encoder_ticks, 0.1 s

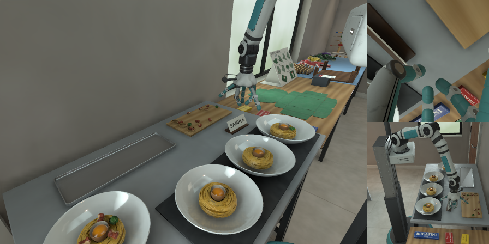R joints 40 64 93 -1 24 68, 464 -343 91, -1 0 -100, -30 -95 0, 24, tips 0 -20 147, 113 -37 129, 12 16 146, -12 16 147, -112 -36 129. Torso joints 969. Base. Camera 201 557 456, 51 -73 -46, -83 -56 -3
2506,2776,3103,2042,2316,2819,24,0,-20,147,113,-37,129,12,16,146,-12,16,147,-112,-36,129,969,0,0,2048

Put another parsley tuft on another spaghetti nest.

2481,2828,2971,2046,2392,2805,24,0,-19,147,112,-36,130,12,16,147,-12,16,147,-112,-36,130,969,0,0,2048
